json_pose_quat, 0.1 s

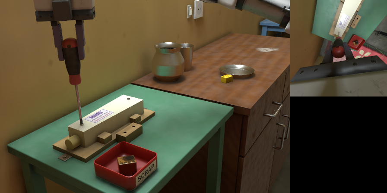R 745 333 1011, 0 0 -100, -79 -61 0, 31. Base. Camera 243 770 1179, 54 -75 -39, -82 -57 -3
{"arm": {"position": [0.745, 0.333, 1.011], "rotation": [0.001, 0.898, -0.440, 0.003], "gripper": 0.031}, "base": [0.000, 0.000, 0.000]}

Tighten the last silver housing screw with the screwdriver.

{"arm": {"position": [0.748, 0.333, 1.006], "rotation": [0.000, 0.743, -0.669, -0.001], "gripper": 0.021}}
